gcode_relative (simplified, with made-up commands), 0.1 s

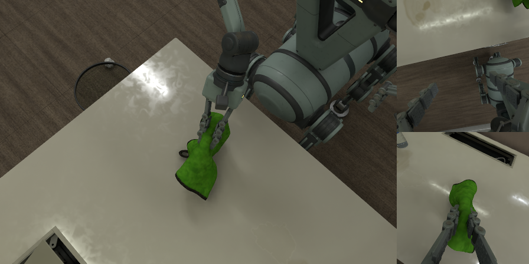R 627 31 126, 55 20 -81, 33 -94 -1, 16. L 380 320 267, 0 0 -100, 0 -100 0, 116. Camera 884 261 1009, -26 -27 -93, -71 70 0

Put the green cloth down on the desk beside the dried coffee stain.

T1 G91 G1 X-1.1 Y-21.7 Z-4.0 A0.0 B0.3 C-1.5 S8.4
